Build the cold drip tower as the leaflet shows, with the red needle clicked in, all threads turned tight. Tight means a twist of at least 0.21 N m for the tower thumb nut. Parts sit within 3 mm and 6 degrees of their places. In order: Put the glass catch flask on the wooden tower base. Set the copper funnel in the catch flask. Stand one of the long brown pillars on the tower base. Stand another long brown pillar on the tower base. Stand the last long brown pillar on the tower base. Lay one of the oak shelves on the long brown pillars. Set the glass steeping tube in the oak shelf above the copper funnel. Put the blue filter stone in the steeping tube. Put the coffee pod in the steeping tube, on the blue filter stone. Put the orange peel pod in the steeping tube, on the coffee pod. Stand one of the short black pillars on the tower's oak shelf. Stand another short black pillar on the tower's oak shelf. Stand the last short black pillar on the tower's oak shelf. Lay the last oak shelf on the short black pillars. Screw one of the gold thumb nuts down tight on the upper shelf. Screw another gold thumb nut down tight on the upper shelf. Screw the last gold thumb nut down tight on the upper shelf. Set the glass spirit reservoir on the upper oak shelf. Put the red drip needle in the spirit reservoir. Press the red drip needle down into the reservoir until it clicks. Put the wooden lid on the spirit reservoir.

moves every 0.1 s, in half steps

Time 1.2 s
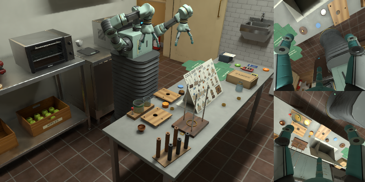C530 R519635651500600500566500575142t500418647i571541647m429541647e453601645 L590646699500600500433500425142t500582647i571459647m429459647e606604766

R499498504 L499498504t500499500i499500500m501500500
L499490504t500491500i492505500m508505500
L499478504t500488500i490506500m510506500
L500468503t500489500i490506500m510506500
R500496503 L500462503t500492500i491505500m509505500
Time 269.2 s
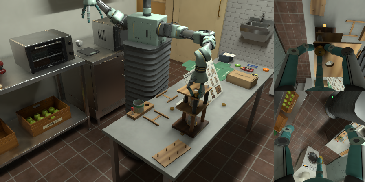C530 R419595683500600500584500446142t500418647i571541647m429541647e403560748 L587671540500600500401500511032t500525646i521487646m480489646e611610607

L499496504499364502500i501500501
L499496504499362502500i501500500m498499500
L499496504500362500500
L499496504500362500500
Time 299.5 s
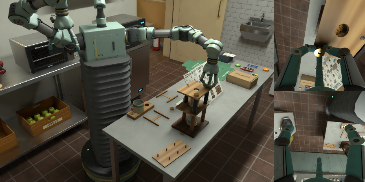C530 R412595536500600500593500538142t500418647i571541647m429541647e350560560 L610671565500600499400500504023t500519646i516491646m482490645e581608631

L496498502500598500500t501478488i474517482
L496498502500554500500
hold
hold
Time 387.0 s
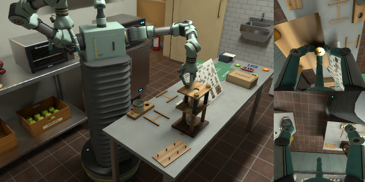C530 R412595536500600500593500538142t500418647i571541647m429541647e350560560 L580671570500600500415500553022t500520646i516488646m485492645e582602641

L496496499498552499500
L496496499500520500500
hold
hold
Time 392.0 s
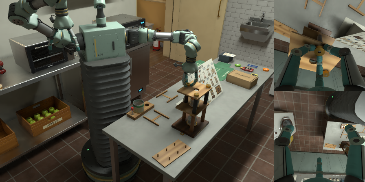C530 R412595536500600500593500538142t500418647i571541647m429541647e350560560 L580670570500600499489501599027t500522647i518489648m482491648e584618641

L497498503501612498500t500484493i482512489m517508490
L497498503501630498500t500480491i477515486m521510487
L497496503498638499500t500482492i478515487
L499496502498640499500
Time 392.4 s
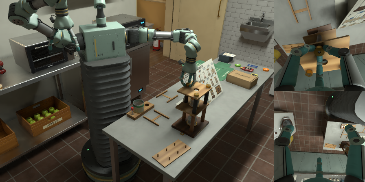C530 R412595536500600500593500538142t500418647i571541647m429541647e350560560 L580671570500600500555500584023t500520646i516489647m483491646e584616641

L499496502498640499500
L499496502501640498500i479516487
L499496502501640498500e497476492
L499496502501640498500
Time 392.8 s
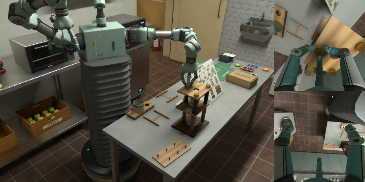C530 R412595536500600500593500538142t500418647i571541647m429541647e350560560 L580671570500600500598500518023t500519646i517489647m483491646e584613641

L499496502498640499500
L500496503498640499500t500482491i478517485m522511487
L500496503498640499500t500484492i479516487m521510488
L500496503500640500500
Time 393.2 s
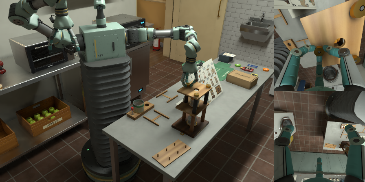C530 R412595536500600500593500538142t500418647i571541647m429541647e350561560 L580671570500600499581500442023t500519646i517489647m483491646e584611641

L500496503500640500500t500481490i477518484m524512485
L500496503500640500500t500479489i474519482m526513483
L500496503498640499500t500477487i472521479m528515480
L499496502498640499500
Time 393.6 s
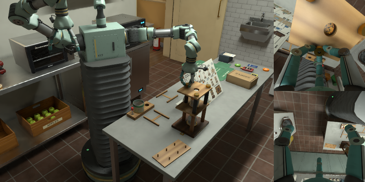C530 R412595536500600500593500538142t500418647i571541647m429541647e350561560 L580671570500600500514500401022t500519646i516489647m483491646e583609641

L499496502498640499500
L499496502500642497500m529514481
L499496502498642499500
L499496502500640500500e497480492
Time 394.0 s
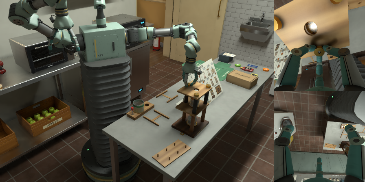C530 R412595536500600500593500538142t500418647i571541647m429541647e350561560 L580671570500600499438500422022t500519646i516490647m484491646e583607641

L499496502500640500500
L500496500501640498500t500479489i475519482m525513483
L499496502498640499500t500483491i479517486m522511487
L499496502498640499500t500480490i476518484m524512485
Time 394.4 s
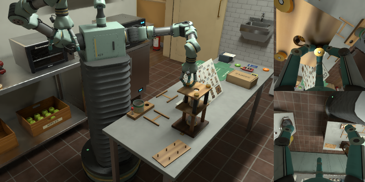C530 R412595536500600500593500538142t500418647i571541647m429541647e350560559 L580671570500600500400500491023t500520646i517490647m484491646e583604641

L499496502498642499500t500478488i473519481m527513482
L499496502501642498500t500479489i475518482m525512484
L499496502501634498500t500483492i480516487m520509489
L497496500501596498500
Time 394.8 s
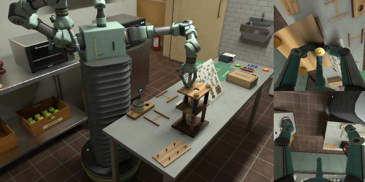C530 R412595536500600500593500538142t500418647i571541647m429541647e350560560 L580671570500600499425501566023t500520646i517490647m484491646e583602641

L499496502500552500500
Li479515487
Lm520510489
hold
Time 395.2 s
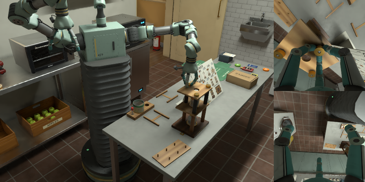C530 R412595536500600500593500538142t500418647i571541647m429541647e350560560 L580671570500600499441500581023t500520646i517490647m484491646e582602641

hold
L496496502500498500500t500491496i489508494m510505495
L497496503500492500500t500499500i499500500m501500500
L497496503500474500500t500501500i501499500m499499500
L497496503500450500500t500503500i502499500m498499500
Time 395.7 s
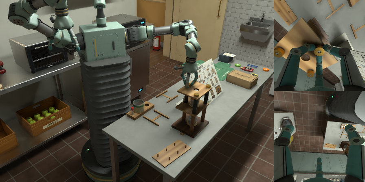C530 R412595536500600500593500538142t500418647i571541647m429541647e350560560 L580671570500600499435500576027t500522647i519489648m483489647e582602641

L497498500500416500500t500504499i503499499m497499499
L497498500500388500500t500506499i505497499m494497499
L497498503500370500500t500504500m495498500
L497498503500362500500i503498500
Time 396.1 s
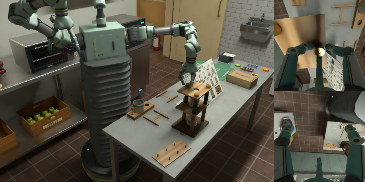C530 R412595536500600500593500538142t500418647i571541647m429541647e350560560 L580671570500600499403500523038t500527646i524487647m477487646e583604641

L497498503500360500500i501499500e500506494
L497498503500358500500
L499496502500358500500
L499496502499358502500
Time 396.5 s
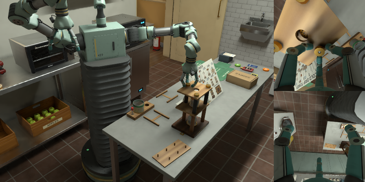C530 R412595536500600500593500538142t500418647i571541647m429541647e350560560 L580671570500600500417500445039t500528647i524486647m477487646e583605641

L499496502499360502500
L497498503500360500500
L497498503500360500500
L497498503500358500500
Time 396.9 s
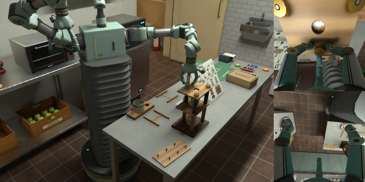C530 R412595536500600500593500538142t500418647i571541647m429541647e350560560 L580671570500600500483500402039t500528647i524486647m477487646e583607641

L499496502500358500500
L497496503500358500500
L497496500499358502500
L497498503499360502500e500508494
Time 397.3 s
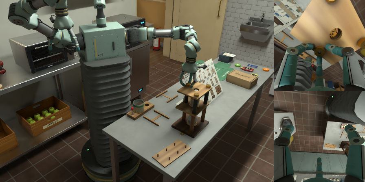C530 R412595536500600500593500538142t500418647i571541647m429541647e350560560 L580671570500600499560499420039t500528647i524486647m477487646e584610641

L499498502499360502500
L497498503500360500500
L497496500500358500500
L497496500500358500500
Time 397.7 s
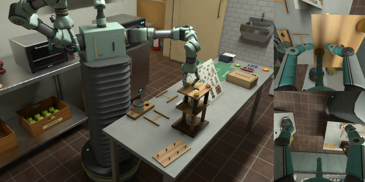C530 R412595536500600500593500538142t500418647i571541647m429541647e350561560 L580671570500600499599500489039t500528647i524486647m477487646e584612642

L499496502500358500500
L497498503499360502500
L497498503499360502500
L497498503499360502500
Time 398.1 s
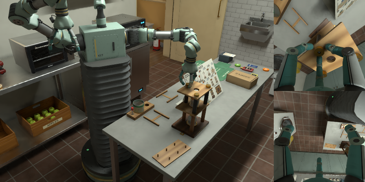C530 R412595536500600500593500538142t500418647i571541647m429541647e350561560 L580671570500600499576500564039t500528647i524486647m477487646e584615642

L499496502500358503500
L499496502502358501500
L497498500502358501500
L497498500500366500500
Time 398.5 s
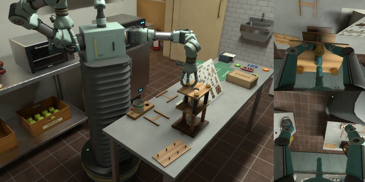C530 R412595536500600500593500538142t500418647i571541647m429541647e350561560 L580671570500600500505500600039t500528647i524486647m477487646e584618641

L497498503500404500500
L497498503
hold
hold
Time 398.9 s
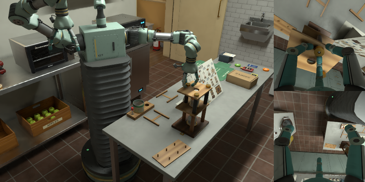C530 R412595536500600500593500538142t500418647i571541647m429541647e350561560 L580671570500600500474500596039t500528647i524486647m477487646e584619641

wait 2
L499496502t500495500i495502500m504502500
L499496502500504500500
L499496502500510500500t500495500i496502500m504502500
L499496502500516500500t500495500i496503500m504502500
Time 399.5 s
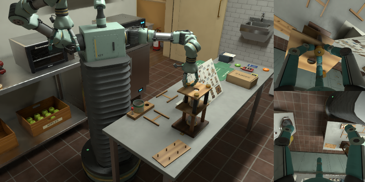C530 R412595536500600500593500538142t500418647i571541647m429541647e350561560 L580671570500600500476500597030t500523647i520488647m480489646e584619641

L499496502498532499500t500495500i496503500m504502500
L499498502498554499500t500499500i495503500m504502500
L499498502498584499500t500495498i494503497m505503498e498484496
L499498502500612500500t500486493i484510490m516509491
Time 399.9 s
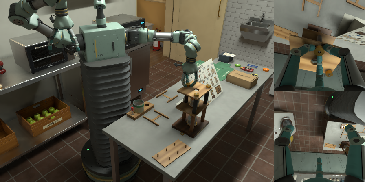C530 R412595536500600500593500538142t500418647i571541647m429541647e350561560 L580671570500600499503501600026t500521647i518489647m482490647e584618641

L499498502500630500500t500482491i480514487m521511488
L499498502500638500500
L499496502498640499500m520510488
L499496502500640497500t500483492i480514488m521510488
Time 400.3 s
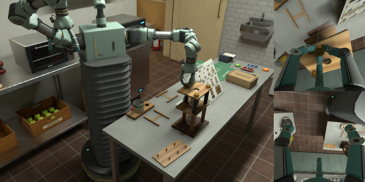C530 R412595536500600500593500538142t500418647i571541647m429541647e350560560 L580671570500600499571501570023t500520646i517489646m483491646e584615641

L499496502500640497500t500482491i479514487m521511487
L499496502501640498500i479515486m522511487
L499496502500640500500t500481490i477516485m523512485
L499496502500640500500m524513485
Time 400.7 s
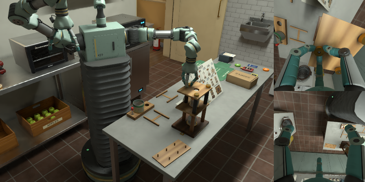C530 R412595536500600500593500538142t500418647i571541647m429541647e350560560 L580671570500600500600500497023t500519646i517489646m483491646e584613641

L499496502498640499500t500480490i476517484
L499496502498640499500t500479489i475517482m525514483
L499496502498640499500t500478488i474518481m527515482e497478495
L499496502501640498500
